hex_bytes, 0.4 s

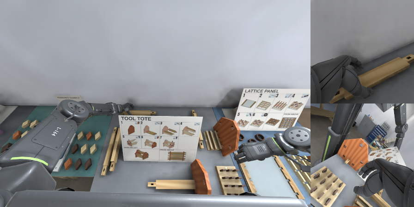R 383 534 117, 2 100 -3, -100 2 -5, 30, tips 12 18 105, 20 60 105, 5 60 105, -8 34 55, -18 33 50. L -177 707 497, 44 90 -1, -1 0 -100, 57, tips 13 -5 104, 19 -74 105, 5 -74 105, -8 -33 55, -18 -33 50. Base. Camera 739, 0 78 63, 100 0 0

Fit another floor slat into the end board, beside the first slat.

7FF7FC802800800800A038008008008008008008008008008008008008008008007D980085E8008008004AB800800800800800800800800800800800800800800800800800800
